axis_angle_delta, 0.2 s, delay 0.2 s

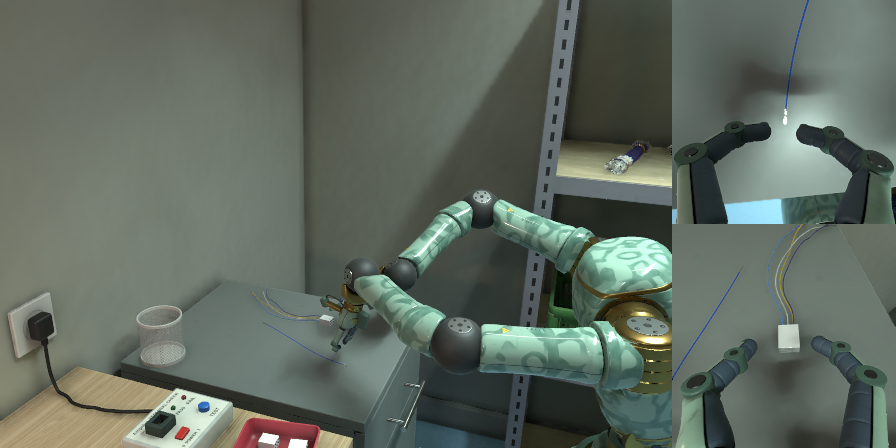R 616 -146 59, 79 -22 -57, -26 -96 0, 35, tips 0 -23 97, 0 23 96. L 580 0 41, 24 -8 -97, -34 -94 0, 14, tips 0 13 84, 0 -12 85. Camera 379 1049 689, 19 -92 -34, -98 -20 1

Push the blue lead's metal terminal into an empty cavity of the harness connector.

right position: 0.0 0.0 0.0; gripper: 3.5; thumb: 0.0 -0.1 -0.1; index: 0.0 0.0 0.0
left position: -0.1 0.0 0.6; rotation: 0.29 0.96 -0.01 4.4; gripper: 1.4; thumb: 0.0 0.0 0.1; index: 0.0 0.0 0.0
